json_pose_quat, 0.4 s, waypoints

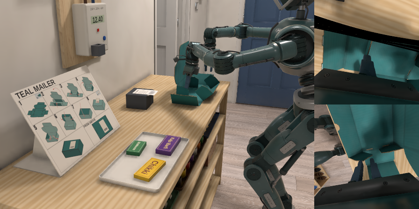R 473 -117 124, 0 0 -100, 100 0 0, 21. L 543 114 79, 17 -2 -99, -1 -100 2, 0. Base. Camera 150 1693 556, 32 -89 -34, -94 -34 0
{"right": {"position": [0.473, -0.117, 0.124], "rotation": [0.001, -0.708, -0.706, -0.002], "gripper": 0.021}, "left": {"position": [0.543, 0.114, 0.079], "rotation": [0.008, 0.996, -0.004, 0.083], "gripper": 0.000}, "base": [0.000, 0.000, 0.000]}

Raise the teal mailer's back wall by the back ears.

{"right": {"position": [0.470, -0.119, 0.113], "gripper": 0.048}, "left": {"position": [0.542, 0.115, 0.065], "rotation": [0.005, 0.997, -0.003, 0.071]}}
